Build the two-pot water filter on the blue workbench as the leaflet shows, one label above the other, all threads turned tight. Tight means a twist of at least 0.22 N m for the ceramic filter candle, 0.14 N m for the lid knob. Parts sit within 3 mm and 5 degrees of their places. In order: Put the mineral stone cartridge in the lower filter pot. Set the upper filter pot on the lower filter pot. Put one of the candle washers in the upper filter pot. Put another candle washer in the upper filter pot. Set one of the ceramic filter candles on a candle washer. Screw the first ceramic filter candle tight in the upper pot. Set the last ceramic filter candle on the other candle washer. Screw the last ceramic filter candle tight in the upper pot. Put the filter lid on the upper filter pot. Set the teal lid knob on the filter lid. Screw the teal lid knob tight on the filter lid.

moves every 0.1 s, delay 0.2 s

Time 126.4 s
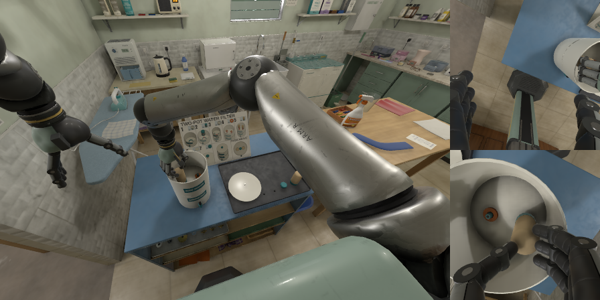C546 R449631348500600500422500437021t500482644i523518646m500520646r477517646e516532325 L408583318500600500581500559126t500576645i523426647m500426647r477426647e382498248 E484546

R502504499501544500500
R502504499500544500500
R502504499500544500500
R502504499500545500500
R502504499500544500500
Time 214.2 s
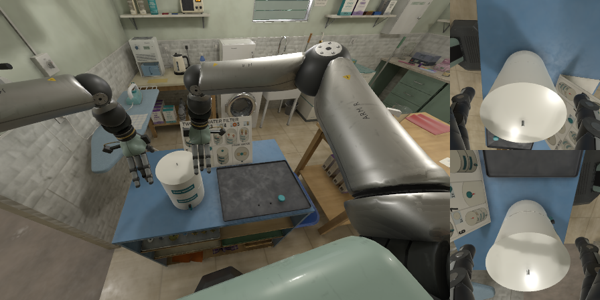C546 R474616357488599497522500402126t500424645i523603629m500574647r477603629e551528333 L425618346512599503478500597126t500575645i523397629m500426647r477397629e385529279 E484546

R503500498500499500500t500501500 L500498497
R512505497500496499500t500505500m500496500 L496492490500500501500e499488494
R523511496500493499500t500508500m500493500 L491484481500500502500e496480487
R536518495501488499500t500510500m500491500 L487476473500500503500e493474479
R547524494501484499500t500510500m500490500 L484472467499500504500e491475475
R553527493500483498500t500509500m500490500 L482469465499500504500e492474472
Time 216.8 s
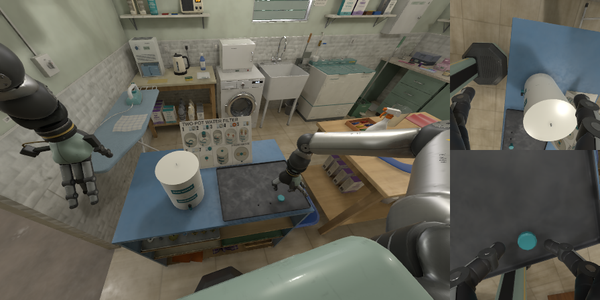C546 R574671347500600500599500484050t500465645i523603629m500533647r477603629e621556308 L407592317500600500478500598126t500575645i523397629m500426647r477397629e376506251 E484546

hold
L499499499
R499499499 L498499499
hold
hold
hold
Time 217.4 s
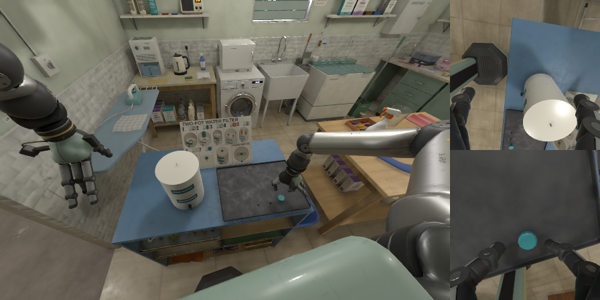C546 R573671347500600501599500484051t500465645i523603629m500533647r477602629e620556308 L407592317500600500478500598126t500575645i523397629m500426647r477397629e376506251 E484546

R500504492
R500510485
R500518486499499500500
R500522491
R500519495500500500500
R500512498
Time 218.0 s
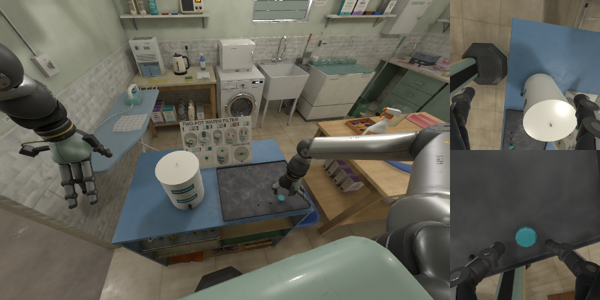C546 R573676343500600500599500485051t500465645i523603629m500533647r477602629e621558308 L407592317500600500478500598126t500575645i523397629m500426647r477397629e376506251 E484546

R500508499e498508501
R500507499e499508500
hold
R499500499
hold
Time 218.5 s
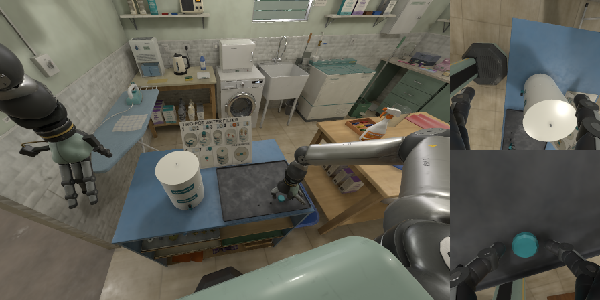C546 R574684341500600499599500485051t500465645i523603629m500533647r477602629e619562309 L407592317500600500478500598126t500575645i523397629m500426647r477397629e376506250 E484546

hold
Rt500502500m500498500
Rt500506500m500495500
Rt500509500m500491500
Rt500511500m500489500
Rt500512500m500489500
hold
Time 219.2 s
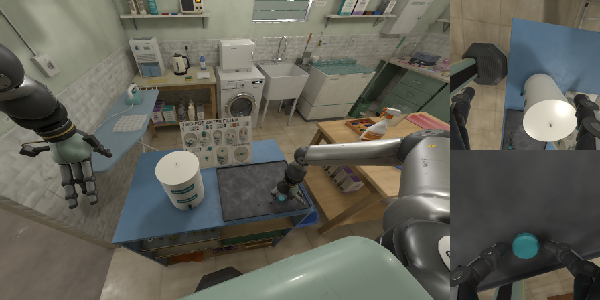C546 R573684342500600500599500485042t500469645i523603629m500529647r477602629e619563309 L407593317500600500478500598126t500575645i523397629m500426647r477397629e376506251 E484546

Rt500511496i500497502m500483494r500498502
Rt500521491i500494505m500466483r500495504
Rt500529485i500494505m500455472r500494505
R500497499i500494505m500456474r500494505
R500494499t500531485i500494505m500455474r500494505
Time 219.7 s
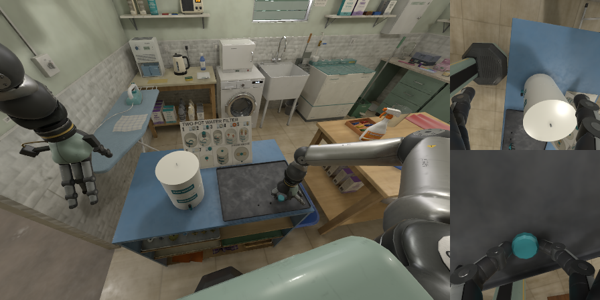C546 R573684342500600500599500485030t500476645i523600631m500523647r477601631e619563309 L407593317500600500478500598126t500575645i523397629m500426647r477397629e376506251 E484546

R500490499i500493505r500493505
R500486498i500493504r500493504
R499479499500498501500i500493504r500493504
R495473500500495501500i500493504r500493504
R482467500500492500500i500493504r500493504
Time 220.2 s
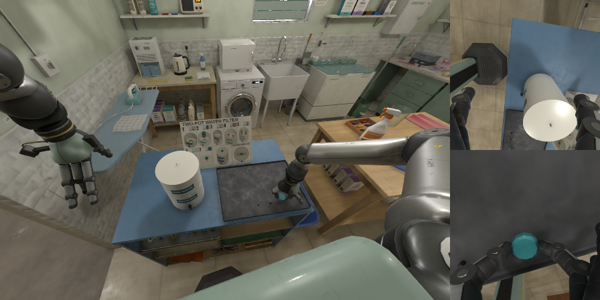C546 R574680341500600500599500485029t500476645i523590639m500522646r477590638e621561308 L407593317500600500478500598126t500575645i523397629m500426647r477397629e376506251 E484546

R467462501500490499500i500493504r500493504
R455464503500489499500i500494503r500494503
R449468504500489500500e470487530
R445469504500489500500e465485532
R446469503500489500500e461486530
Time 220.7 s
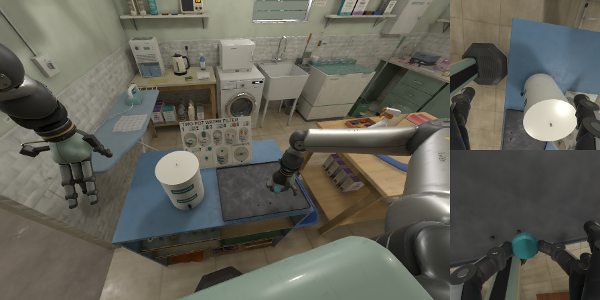C546 R561663343500600500600500500028t500476645i523580644m500522646r477581644e617556312 L407592318500600500478500598126t500575645i523397629m500426647r477397629e376506251 E484546

R446469502500489500500e458486528
R447469503500489500500e454481526
R447469503500489500500e450475523
R447470503500489500500e448468518
R447470504500489500500e447467513
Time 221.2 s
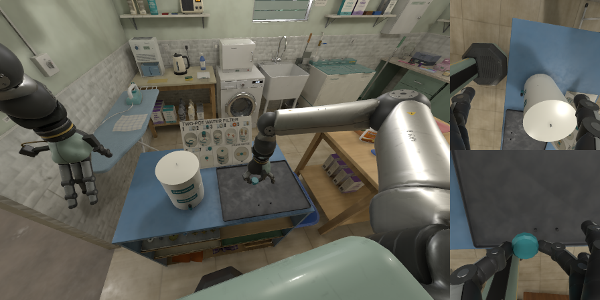C546 R531646345500600500598500521028t500476645i523578645m500522646r477579644e597547327 L407593317500600500478500598126t500575645i523397629m500426647r477397629e376506250 E484546

R447468504500489500500e449474509
R448469503500489501500e451479505
R447469503500489501500e448474500
R448469503500489500500e447473496
R447469504500488500500
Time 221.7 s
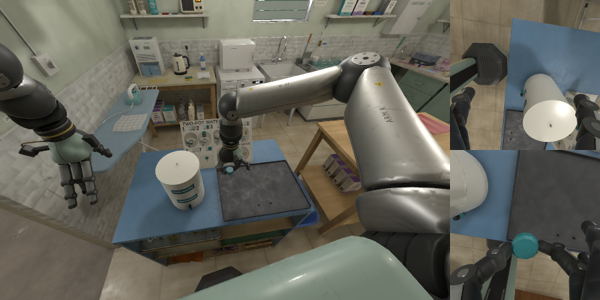C546 R502629347500600500591500542028t500476645i523578645m500522646r477579644e570530333 L407592317500600500478500598126t500575645i523397629m500426647r477397629e377506250 E484546

R447470503500489501500
R448470503500489501500
R449470503500489500500e445479479
R449470504501489500500e443480474
R453475503501489501500
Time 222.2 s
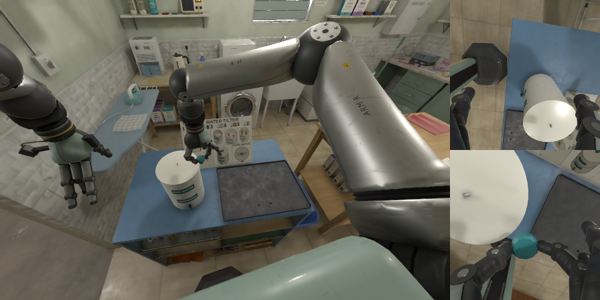C546 R473613349500600500580500560028t500476645i523578645m500522646r477579644e542519329 L407592317500600500478500598126t500575645i523397629m500426647r477397629e377506250 E484546

R460484502500490501500
R477498502501492500500
R493509501501495500500
R502509500500498501500
hold
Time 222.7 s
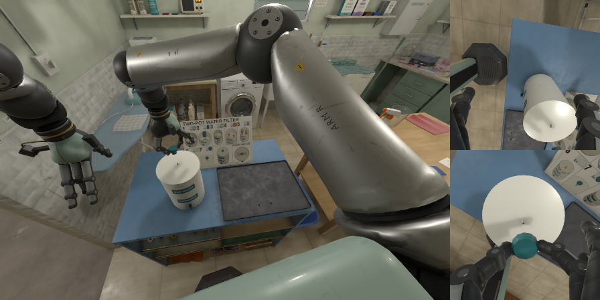C546 R450603351500600500567500574028t500476645i523578645m500522646r477579644e518515318 L408592317500600500478500598126t500575645i523397629m500426647r477397629e378506251 E484546

hold
hold
hold
hold
hold
